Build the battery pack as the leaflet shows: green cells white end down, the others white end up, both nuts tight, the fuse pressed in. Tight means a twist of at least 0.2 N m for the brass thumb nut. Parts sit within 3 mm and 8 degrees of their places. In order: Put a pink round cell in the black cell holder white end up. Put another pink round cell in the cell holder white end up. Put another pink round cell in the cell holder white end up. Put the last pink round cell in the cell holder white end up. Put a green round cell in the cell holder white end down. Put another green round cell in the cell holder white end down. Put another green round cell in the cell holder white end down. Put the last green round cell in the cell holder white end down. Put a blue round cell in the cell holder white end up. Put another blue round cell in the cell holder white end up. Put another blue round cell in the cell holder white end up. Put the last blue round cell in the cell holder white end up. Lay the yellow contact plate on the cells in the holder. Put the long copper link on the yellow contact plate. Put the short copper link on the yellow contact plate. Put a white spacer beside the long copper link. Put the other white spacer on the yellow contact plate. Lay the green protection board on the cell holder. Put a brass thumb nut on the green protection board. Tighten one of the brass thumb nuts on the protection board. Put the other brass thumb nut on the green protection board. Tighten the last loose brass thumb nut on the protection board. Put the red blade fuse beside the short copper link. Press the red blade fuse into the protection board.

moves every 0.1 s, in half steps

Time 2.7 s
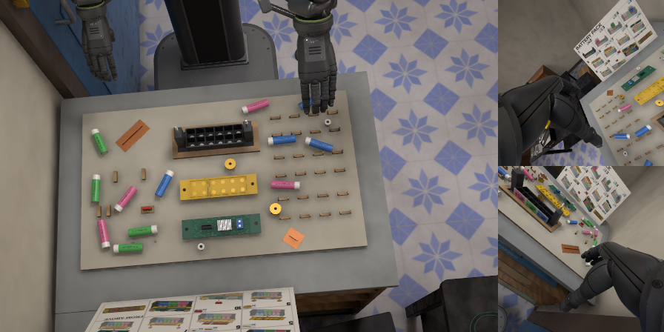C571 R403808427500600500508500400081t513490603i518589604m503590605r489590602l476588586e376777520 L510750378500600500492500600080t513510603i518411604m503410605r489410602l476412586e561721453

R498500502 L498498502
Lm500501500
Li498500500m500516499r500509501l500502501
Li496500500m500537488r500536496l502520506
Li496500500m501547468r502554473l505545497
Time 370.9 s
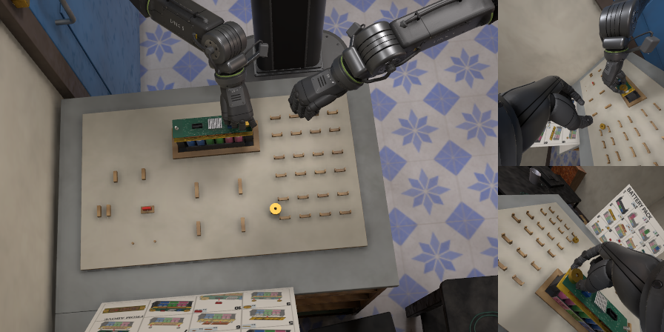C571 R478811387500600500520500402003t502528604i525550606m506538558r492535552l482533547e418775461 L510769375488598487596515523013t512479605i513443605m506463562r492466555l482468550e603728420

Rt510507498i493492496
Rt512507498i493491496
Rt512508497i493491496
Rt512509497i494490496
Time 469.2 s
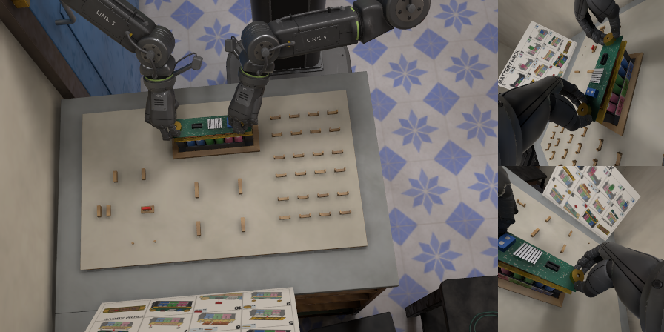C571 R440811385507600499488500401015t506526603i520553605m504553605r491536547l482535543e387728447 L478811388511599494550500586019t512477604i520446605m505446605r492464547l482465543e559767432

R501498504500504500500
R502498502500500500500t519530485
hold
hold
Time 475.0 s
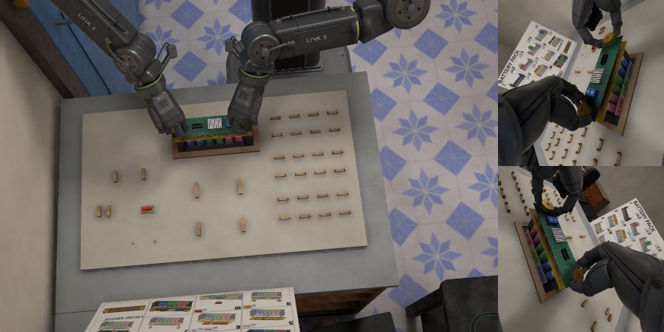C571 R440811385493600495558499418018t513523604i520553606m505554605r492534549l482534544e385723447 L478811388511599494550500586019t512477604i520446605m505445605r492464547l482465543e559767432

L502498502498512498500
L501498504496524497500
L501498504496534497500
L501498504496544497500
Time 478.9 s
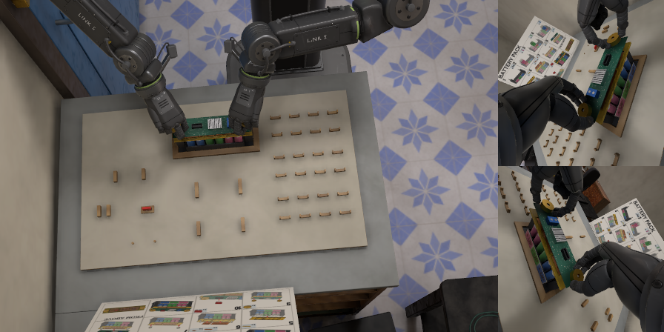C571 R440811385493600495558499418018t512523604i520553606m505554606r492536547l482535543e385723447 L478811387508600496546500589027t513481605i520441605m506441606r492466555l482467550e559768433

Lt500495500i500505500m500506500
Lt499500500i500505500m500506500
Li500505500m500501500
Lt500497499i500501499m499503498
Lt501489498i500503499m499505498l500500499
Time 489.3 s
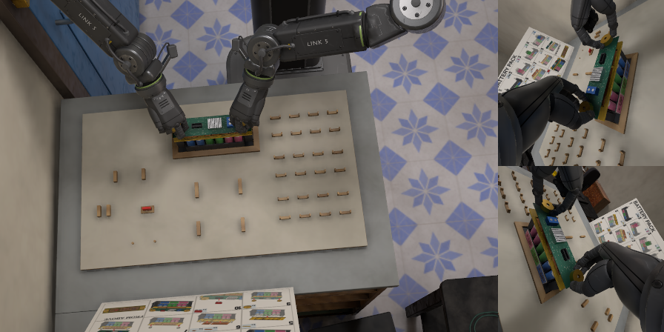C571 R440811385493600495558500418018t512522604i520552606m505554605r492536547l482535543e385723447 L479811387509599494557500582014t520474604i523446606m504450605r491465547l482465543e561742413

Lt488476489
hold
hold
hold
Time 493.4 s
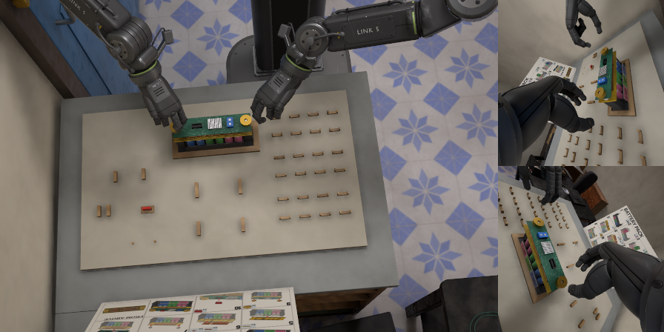C571 R440797385493600495558500418034t512516604i520562605m505563606r492534555l482533550e383717452 L493802389493598481577518561033t513483605i520437605m505438606r492466555l482467550e585736414

R500502502 L517516505
L508510502500504502500
hold
hold
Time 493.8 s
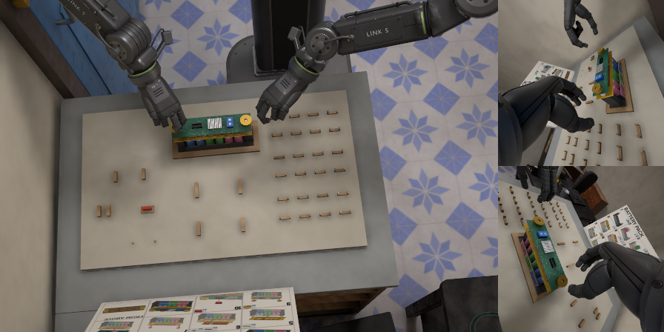C571 R440798385493600495558499418034t512516604i520562605m505563606r492534555l482533550e383717452 L494804389490598480579520558033t513483605i520437605m505438606r492466555l482467550e587737416

hold
hold
B500508500
B500521500
L509498504 B500530500
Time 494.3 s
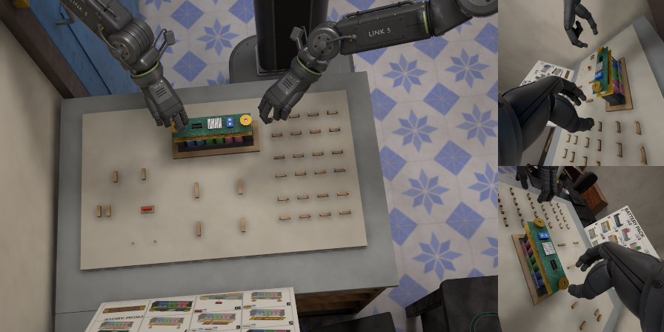C571 R441798385494600495558499418034t512516604i520562605m505563606r492534555l482533550e387718452 L496804389490598481580519557033t513483605i520437605m505438606r492466555l482467550e592737416

B500529501
B500518501
hold
hold
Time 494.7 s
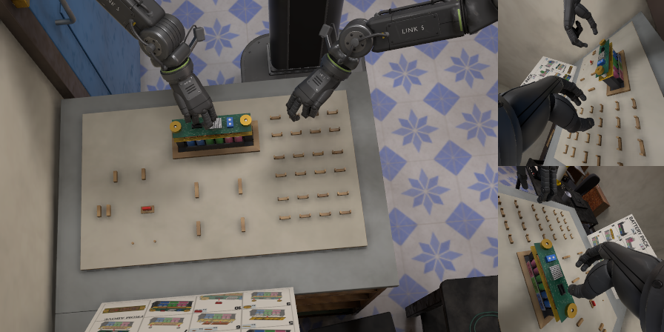C571 R456797386492600495558500419034t512516604i520562605m505563606r492534555l482533550e395717452 L510804390489597481579521558033t513483605i520437605m505438606r492466555l482467550e600737417

hold
hold
hold
hold
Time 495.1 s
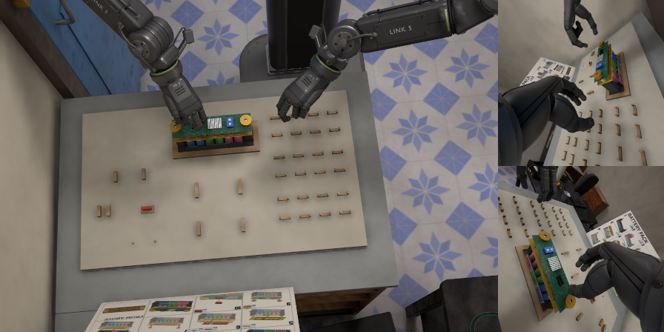C571 R451798385494600495558499419034t512516604i520562605m505563606r492534555l482533550e395718452 L506804390490598481579519558033t513483605i520437605m505438606r492466555l482467550e600737417

hold
hold
hold
Ri500501500
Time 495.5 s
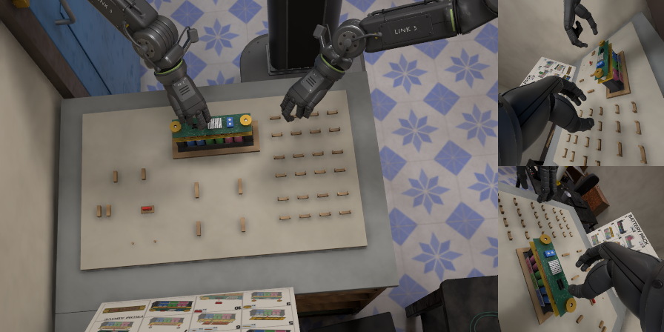C571 R453797385493600495558500419034t512516604i520562605m505563606r492534555l482533550e395717453 L507804390490598481579520558033t513483605i520437605m505438606r492466555l482467550e600737417

R504498503t500496501i499506501m499495497
Rt500488502i497515502m499484486
Rt500479500i494522500m499476471
Rt501478498i495520498m500480466
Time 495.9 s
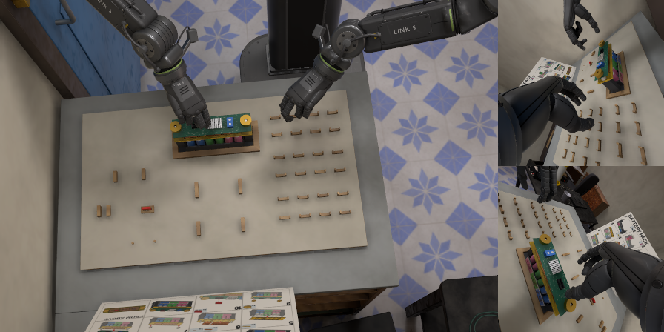C571 R453797385493600495558500419044t512505606i517577607m504546591r492534555l482533550e395718452 L507804390490598481579520558033t513483605i520437605m505438606r492466555l482467550e600737417

Ri496512497m501490472
Rm501497488
Rm501499495
Rm500500497
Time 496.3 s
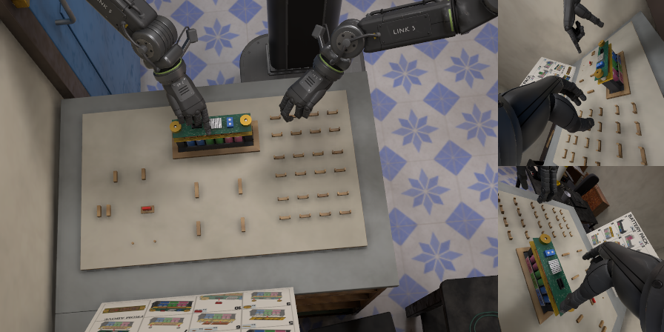C571 R453798385493600495558499419059t513490603i513589604m505536566r492534555l482533550e395718452 L507804390490598481579520558033t513483605i520437605m505438606r492466555l482467550e600737417

R500500498t500503501i499496501
R492506488500502500500t500509501i499490501
R481514474500506500500t500511501i500489501
R466524455500512498500t500512500i500488500
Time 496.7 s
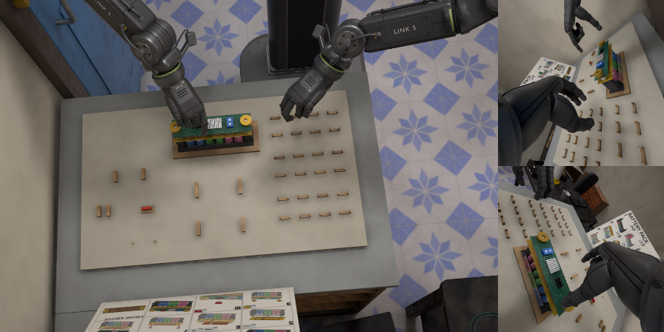C571 R452798384493600495557500418051t513496605i513581605m505536563r492534555l482533550e395718451 L507804390490598481579520558033t513483605i520437605m505438606r492466555l482467550e600737417

R451534438500520498500t500510500i500488500
R438542421503530496500t500511500i500488500
R430548409503536496500t500513500i500488500
R425550402503542494500t500511500i500488500
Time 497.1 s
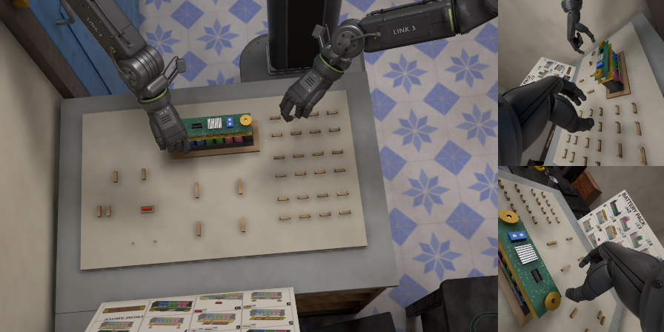C571 R442805371495600498545500411027t513511605i513565605m505536563r492534555l482533550e398721445 L507804390490598481579520558033t513483605i520437605m505438606r492466555l482467550e600737417

R424550400501544494500t500509500i500488500
R424552400501544496500t500509500i500495500
R427552404501540496500t500509500i500495500
R433552414500534498500t500503499i500494499m500500499e561536428
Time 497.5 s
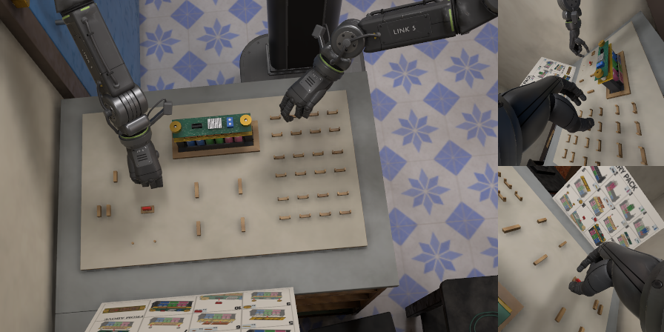C571 R431813357498600500525501403012t513521605i513556606m505536563r492534555l482533550e405727435 L507804390490598481579520558033t513483605i520437605m505438606r492466555l482467550e600737417

R443548428498526498500i500499500m500501500e562536434
R459542447496518499500t500501500i500499500
R475532469t500506499i501496499m500500499l500500499 L504498503
R489520486498506502500t500501500i500499500m500499500l500499500
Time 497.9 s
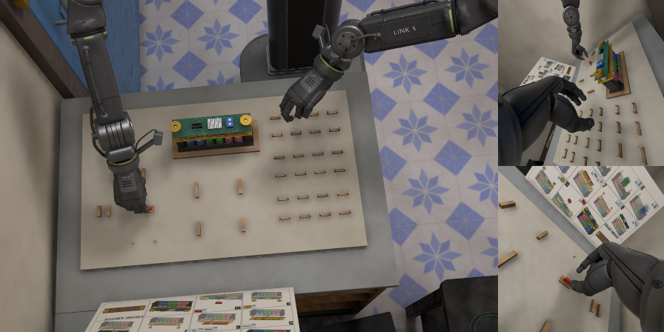C571 R422822345501600501511501401007t513525604i513552605m505537562r492534555l482533550e413732426 L507804390490598481579520558033t513483605i520437605m505438606r492466555l482467550e600737417

Rt500502500i500498500l500499500
Rt499499501i499503501m500500501l500500501
R502500502
hold
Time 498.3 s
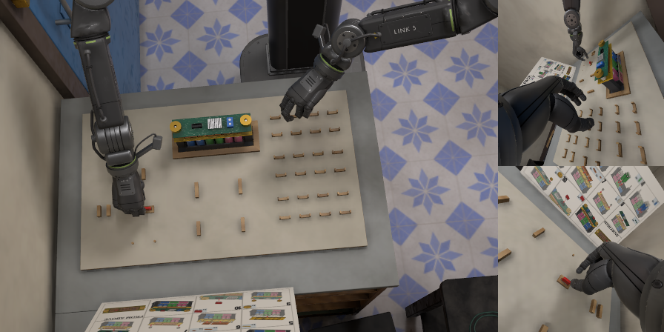C571 R421824344500600500509500400006t512526605i513552606m505536563r492534555l482533550e415734426 L507804390490598481579520558033t513483605i520437605m505438606r492466555l482467550e600737417

hold
hold
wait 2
R506494503
hold
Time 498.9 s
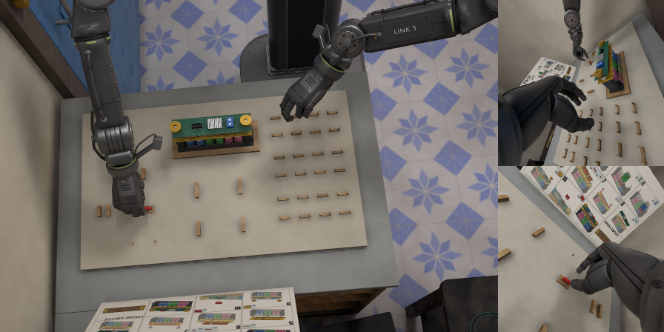C571 R421824344500600500509500400006t512526605i513553606m505536563r492534555l482533550e415734425 L507804390490598481579520558033t513483605i520437605m505438606r492466555l482467550e600737417

hold
R503496505
hold
hold
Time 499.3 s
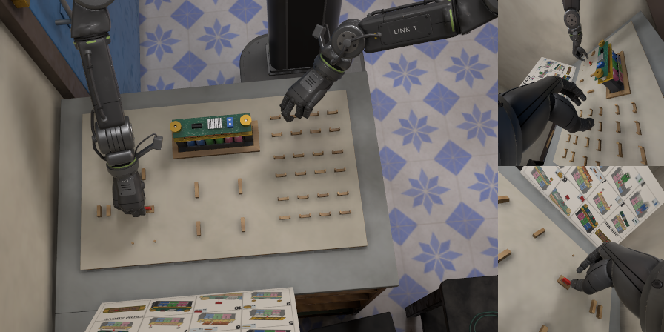C571 R421824344500600500509500400006t512526605i513553606m505536563r492534555l482533550e415733425 L507804390490598481579520558033t513483605i520437605m505438606r492466555l482467550e600737417

R502508502
R502520500498502500500
R502532500
R502538500498504502500
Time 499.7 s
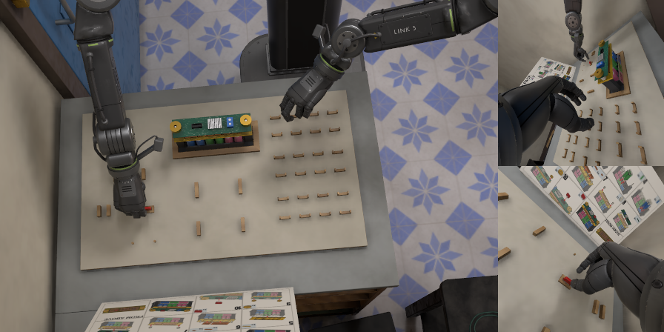C571 R421826344500600500509500400006t512526605i513553606m505536563r492534555l482533550e417736425 L507804390490598481579520558033t513483605i520437605m505438606r492466555l482467550e600737417

R502536502
R502528502
R503518505500500500500
hold
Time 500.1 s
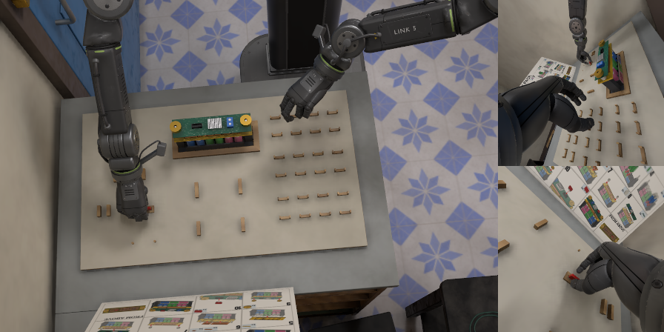C571 R421832343500600499507499400006t512526605i513553606m505536563r492534555l482533550e420741425 L507804390490598481579520558033t513483605i520437605m505438606r492466555l482467550e600737417

hold
hold
hold
hold
Rt501507500i501493500
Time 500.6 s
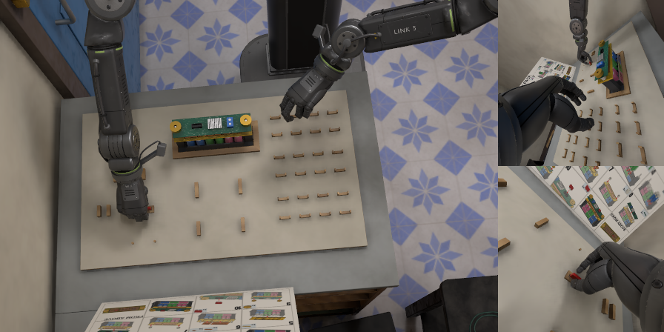C571 R421833343500600499508499400006t512526605i513553606m505536563r492534555l482533550e420742425 L507804390490598481579520558033t513483605i520437605m505438606r492466555l482467550e600737417

hold
Ri501493500
Rt500506500i501493499
R502494502t500504499i501495499
